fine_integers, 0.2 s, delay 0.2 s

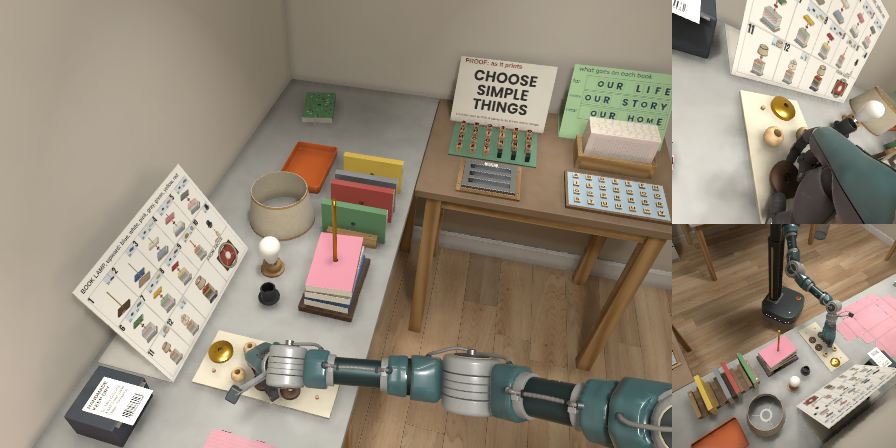R 570 -615 18, 1 0 -100, 34 -94 0, 24, tips 17 20 106, 17 73 108, 6 44 65, -10 41 58, -22 41 53. Base. Camera 545 -1 1054, -16 -70 -69, -97 24 -1
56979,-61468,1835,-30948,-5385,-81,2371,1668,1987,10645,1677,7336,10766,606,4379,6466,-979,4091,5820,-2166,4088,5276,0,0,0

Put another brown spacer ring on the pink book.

55609,-61241,9961,-30365,-8006,-84,912,1699,2322,10568,1736,6909,10667,606,4481,6386,-985,4109,5800,-2138,4091,5253,-3,-12,-1
